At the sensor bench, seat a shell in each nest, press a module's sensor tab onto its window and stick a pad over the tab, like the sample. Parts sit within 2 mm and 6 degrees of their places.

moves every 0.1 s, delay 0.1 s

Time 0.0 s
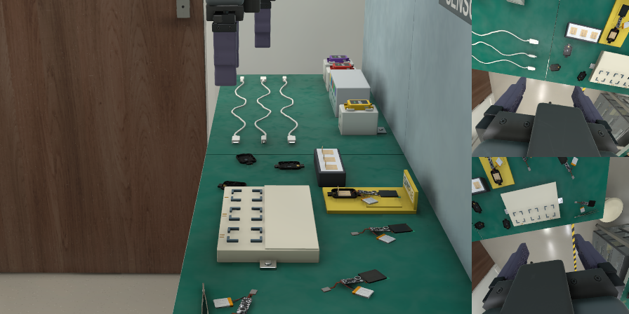C520 R501560501500600500496500400094e412513518 L517569601500600500496500400094e433511634

hold
B502504500
B508514500
B516527500
B523538500
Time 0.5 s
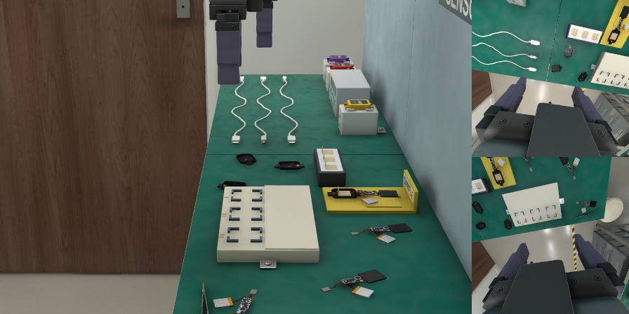C520 R504560506500600500496500400094e416513524 L520569606500600500496500400094e436511640

B527545500
B529547501
B527546501
B523539500
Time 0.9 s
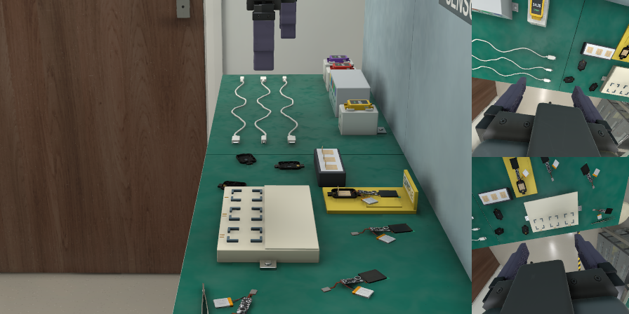C520 R520560529500600500496500400094e429513544 L535569630500600500496500400094e449511660

B517529500
B510516500
hold
hold
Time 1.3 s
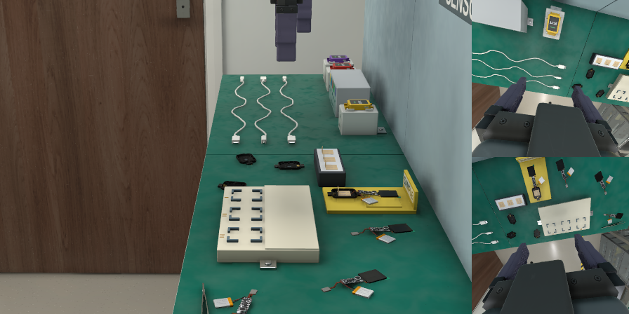C520 R524560536500600500496500400094e435513552 L540569636500600500496500400094e455511668

hold
hold
hold
hold
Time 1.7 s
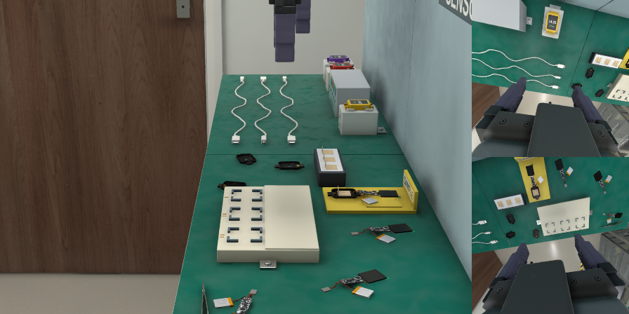C520 R523560535500600500496500400094e434513552 L539569635500600500496500400094e454511667

hold
R500503500e500503500 L500503500e500503500
R500509500e500509500 L500509500e500509500
R500516500e500516500 L500516500e500516500
R500521500e500520500 L500521500e500520500
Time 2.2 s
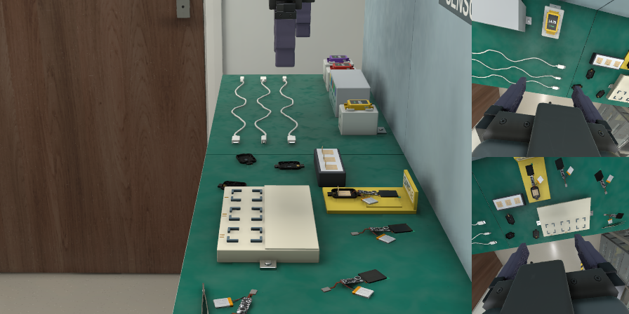C520 R523566535500600500496500400094e434517552 L539574635500600500496500400094e454515668

R500525500e499521500 L500525500e500521500
R500525500e499520500 L500525500e500520500
R500522500e500520500 L500521500e500520500
R500519500e500520500 L500519500e500520500
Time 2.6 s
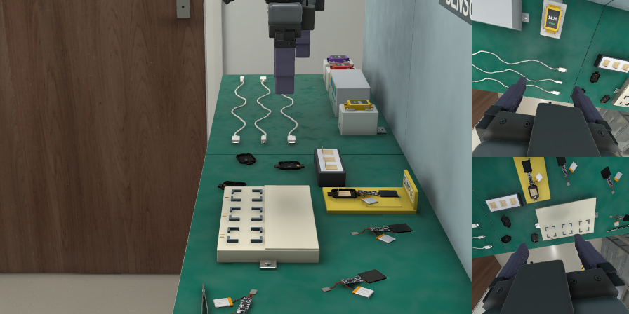C520 R523575535500600500496500400094e434526552 L539584635500600500496500400094e455524668

R500519500e500520500 L500519500e500520500
R500519500e500520500 L500519500e500520500
R500519500e500520500 L500519500e500520500
R500519500e500520500 L500520500e500520500
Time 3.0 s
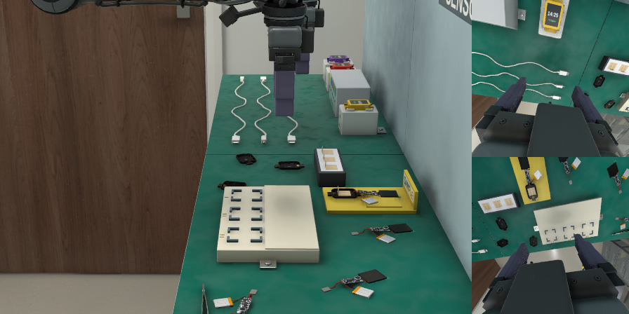C520 R523585535500600500496500400094e434535552 L539593635500600500496500400094e454533668

R500520500e500520500 L500520500e500520500
R500521500e500520500 L500520500e500520500
R500519500e500520500 L500519500e500520500
R500515500e500520500 L500515500e500520500
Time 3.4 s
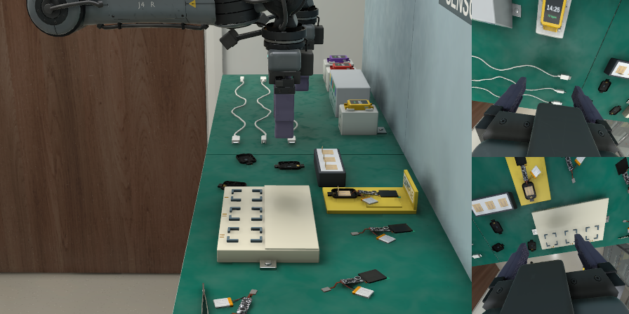C520 R523593535500600500496500400094e434544552 L539602635500600500496500400094e454542668

R500509500e500516500 L500509500e500516500
hold
hold
hold
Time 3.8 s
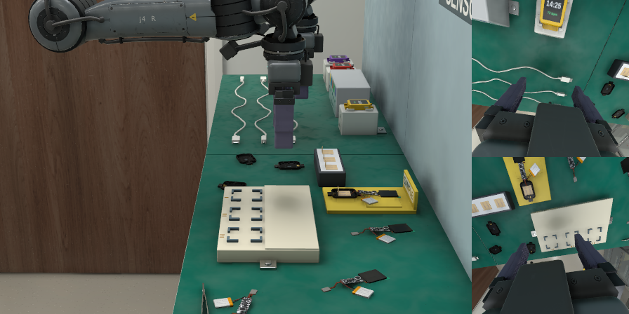C520 R523595535500600500496500400094e434548552 L539603635500600500496500400094e454546668

hold
hold
R497504511500491500460
R494508523500480500460
R491513535500469500460
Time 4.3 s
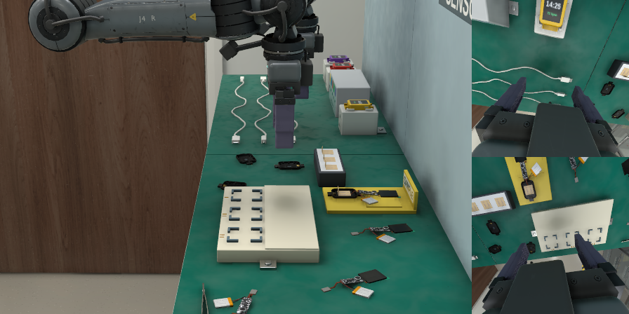C520 R522596538500600500506500400094e432548553 L539603635500600500496500400094e454546668

R489515543500462500500
R488516547500459500460
R488516547501459500471
R488516546501459500500
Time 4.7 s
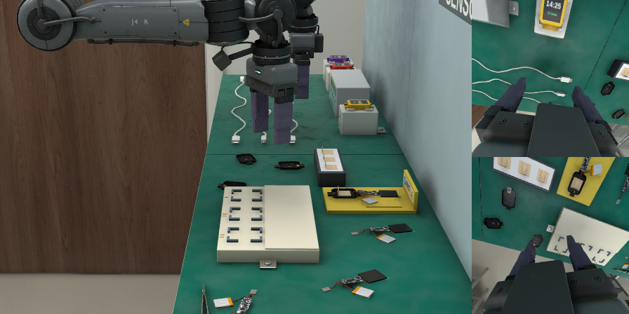C520 R518602557500600499560499420054e427548553 L539603635500600500496500400094e454546668

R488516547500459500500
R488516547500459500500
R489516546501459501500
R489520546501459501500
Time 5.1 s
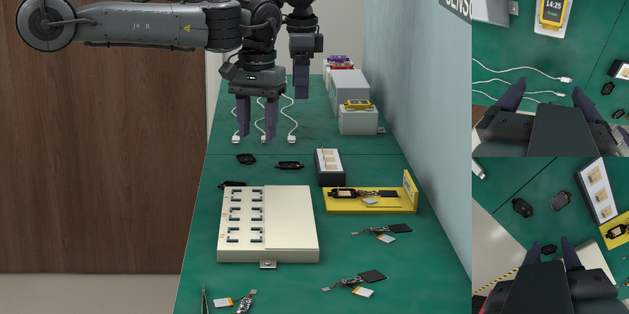C520 R512611580500600500598500479043e429548550 L539603635500600500496500400094e454546668

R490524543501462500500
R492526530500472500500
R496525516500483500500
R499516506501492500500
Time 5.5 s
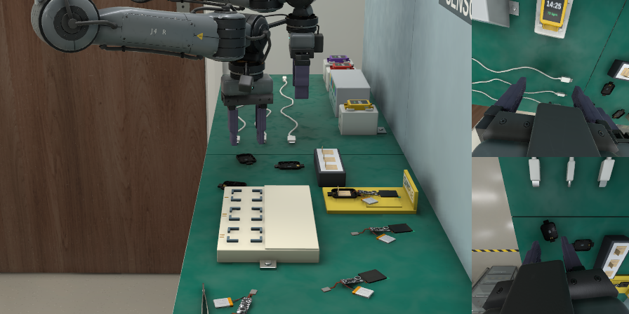C520 R509620594500600499598501522043e438547546 L539603635500600500496500400094e454546668

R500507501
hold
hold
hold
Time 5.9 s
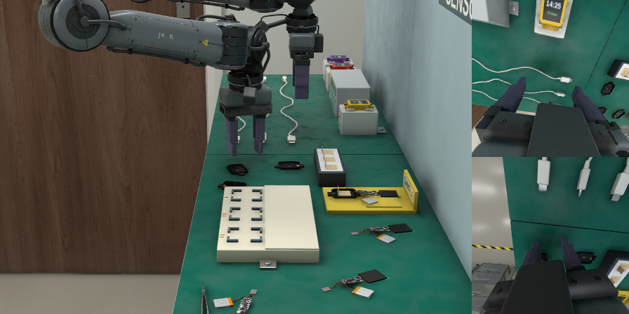C520 R508623595500600500597500526043e439547545 L539603635500600500496500400094e454546668

R498496494500499500500
R496493486
R493495475500498500500
R491499470500497500500
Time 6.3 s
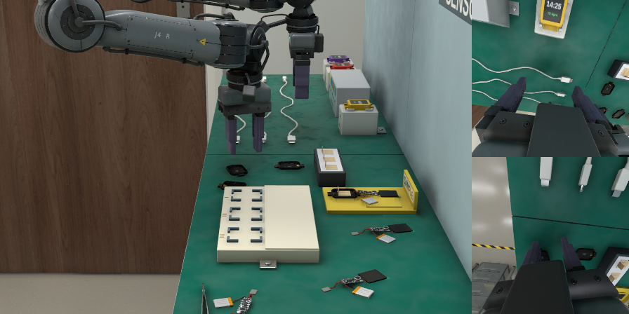C520 R507621589500600500596500528043e435547543 L539603635500600500496500400094e454546668

R493502473500497500500
R495505481
R498505491
R500503497
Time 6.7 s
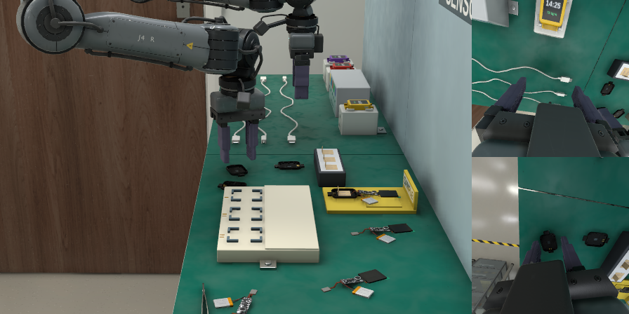C520 R504623580500600500595500530043e431547539 L539603635500600500496500400094e454546668

R500502500
hold
R500500500
hold
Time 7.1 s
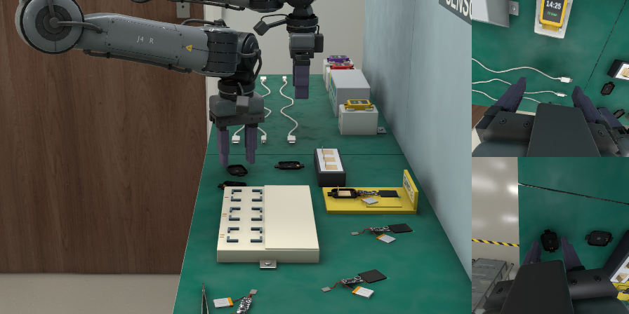C520 R504623580500600500595500530043e431547539 L539603635500600500496500400094e454546668

hold
R500502499500499500500
R500505497
R500508497
R500508499
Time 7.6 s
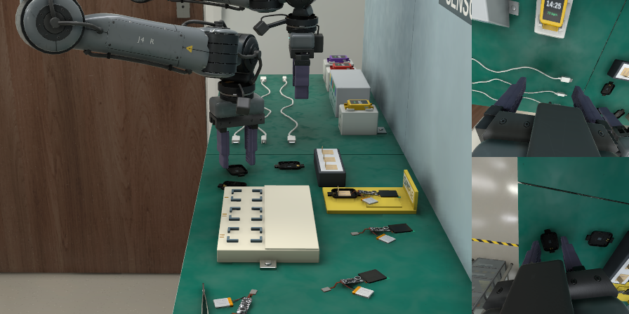C520 R504625579500600500595500531043e432547538 L539603635500600500496500400094e454546668

R499505500
hold
hold
R500500500500499500484
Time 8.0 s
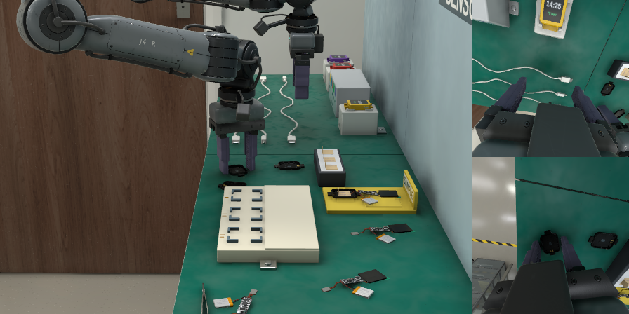C520 R504627579500600500595500531043e432547537 L539603635500600500496500400094e454546668

hold
hold
hold
hold
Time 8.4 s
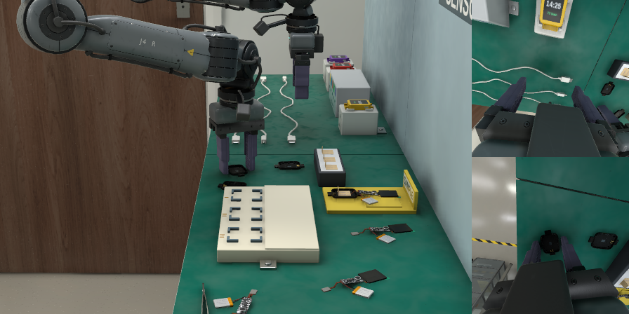C520 R504627579500600500595500532035e432547537 L539603635500600500496500400094e454546668

hold
hold
hold
R500494501500500500490
R500486499500502500500
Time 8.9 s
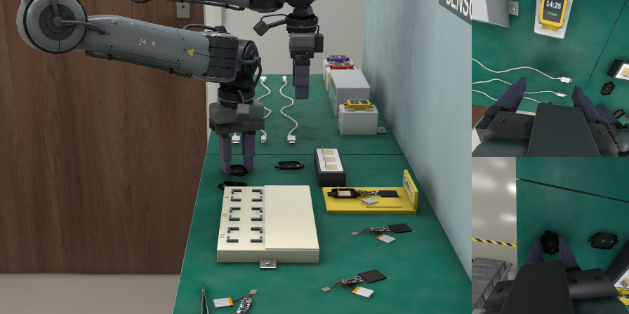C520 R504625579500600500595500531034e432547537 L539603635500600500496500400094e454546668

R501479491500511500500
R502475480500521500500
R502480467499531500500
R502488458499538500500
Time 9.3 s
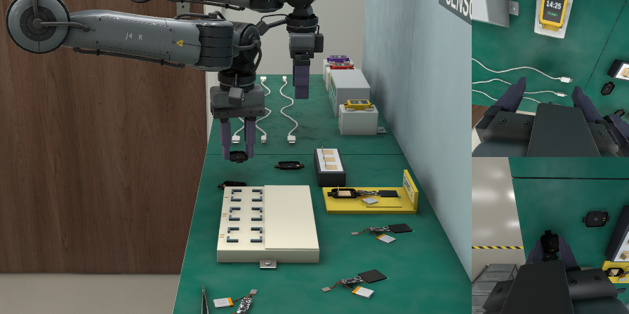C520 R505616571500600500600500502034e423547545 L539603635500600500496500400094e454546668

R503495455500540500500
R503498455500540500500
R503499454499541500500
R503500454499541500500
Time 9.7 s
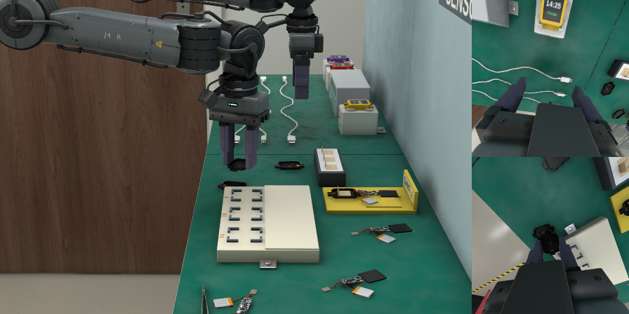C520 R505615548500600500577501436034e418547550 L539603635500600500496500400094e454546668

R504500454499541500500
R504501454499541500500
R504502454499540500500
R503503457499539500500
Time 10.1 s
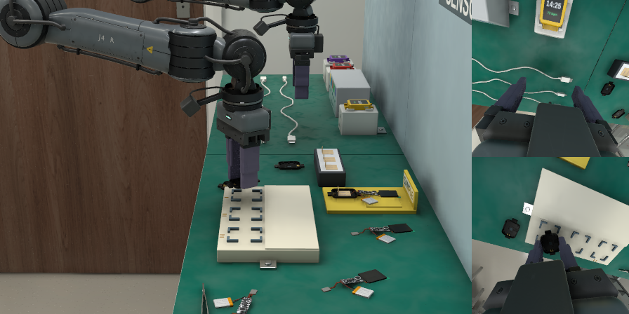C520 R506615530500600500532500405034e421547554 L539603635500600500496500400094e454546668

R503506465499532500500
R502510476500522500500
R501508487500511500500
R500505496
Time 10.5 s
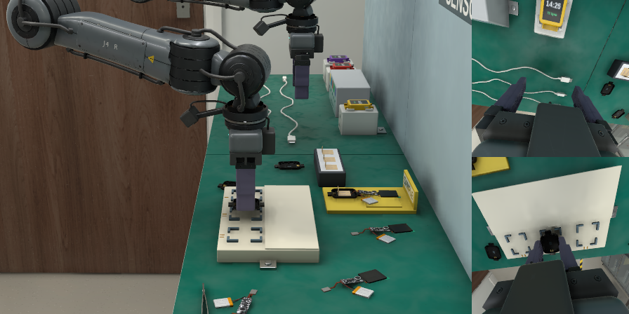C520 R507619518499600501497501400034e426547553 L539603635500600500496500400094e454546668

hold
R500500501500500499500
hold
R500500500500500500500
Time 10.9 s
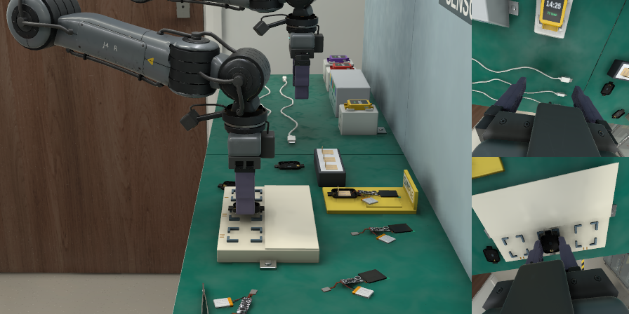C520 R507619518500600500496500400034e425547553 L539603635500600500496500400094e454546668

R500501500
R500502501
R499504501
R499505501
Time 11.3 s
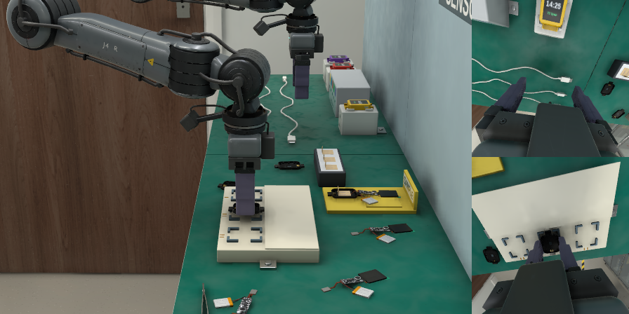C520 R507620519500600500496500400034e425547553 L539603635500600500496500400094e454546668

R499505500500500500510
R500502500500500500509
R500501500
hold
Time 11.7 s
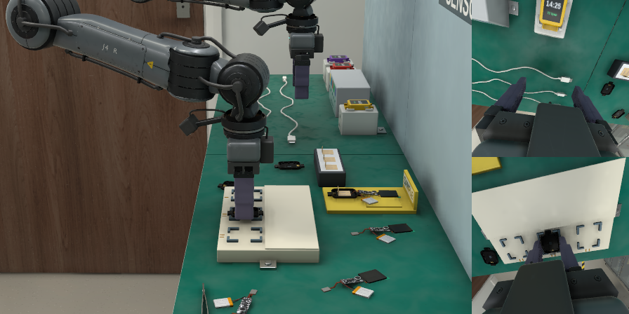C520 R507621519500600500496500400044e425547552 L539603635500600500496500400094e454546668

hold
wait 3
R500495500
R500491502
R499492513500502500500
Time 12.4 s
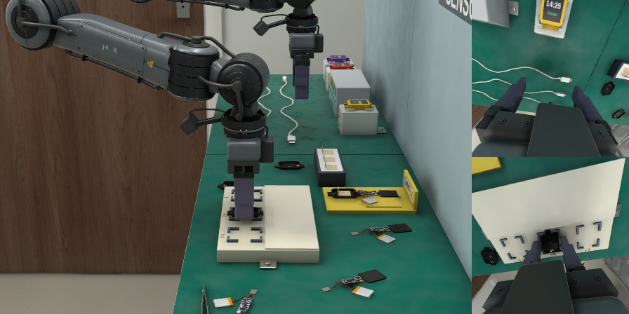C520 R507619519500600500496500400043e425547553 L539603635500600500496500400094e454546668

R496495527500504500500
R495497538500506500500
R494499544500507500500
R494500546500507500500
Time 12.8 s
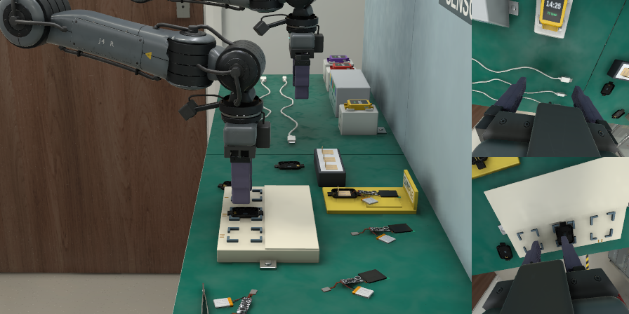C520 R505618532500600500489500401043e418546554 L539604635500600500496500400094e454546668

R494501547500507500500
R495502546500507500500
R495505542500506500500
R496511530501504500500
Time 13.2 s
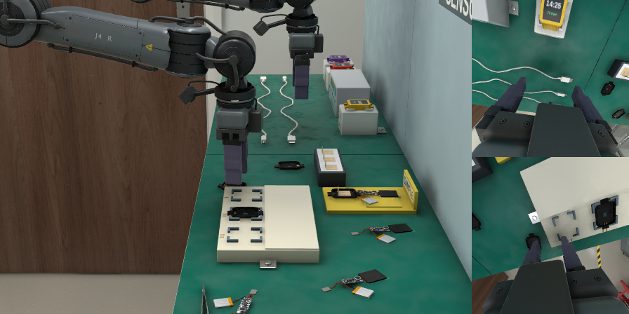C520 R503618552500600499479499402043e414546550 L539603635500600500496500400094e454546668

R498514517501503500500
R500510508
R500506502
hold
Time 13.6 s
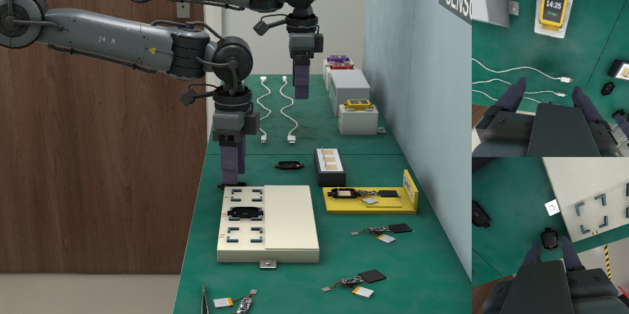C520 R502623559500600500475500403043e415546550 L539603635500600500496500400094e454546668

hold
hold
R500504500
R500508501
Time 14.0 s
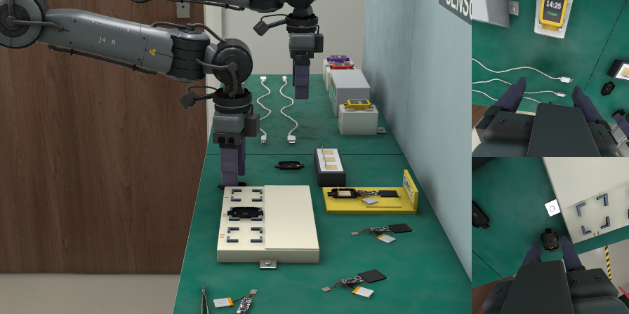C520 R502624559500600500475500403043e415546551 L539603635500600500496500400094e454546668

R500508501
R500505500
R500502499
hold
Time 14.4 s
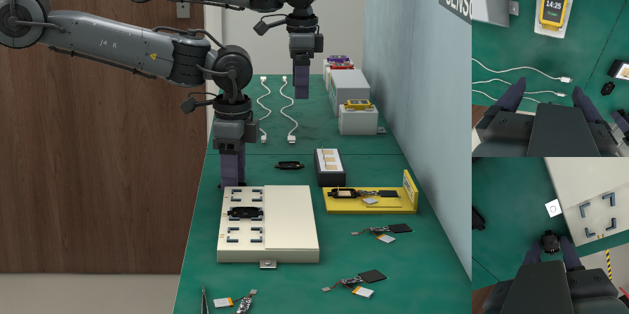C520 R502627559500600500475500403043e416546551 L539603635500600500496500400094e454546668

hold
R500500500500500500484
hold
hold
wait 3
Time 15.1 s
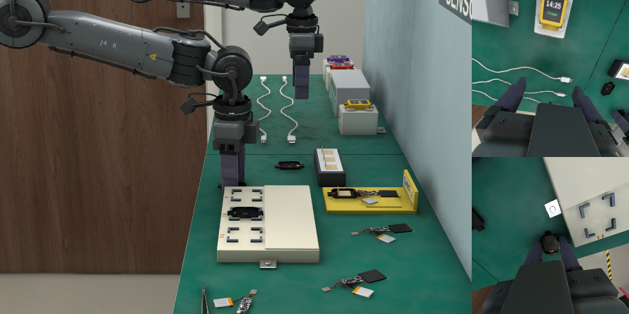C520 R502627559500600500475500403034e416546551 L539603635500600500496500400094e454546668

hold
hold
R500500500500500500490
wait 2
R500494500
R501487499
R503479491500497500500
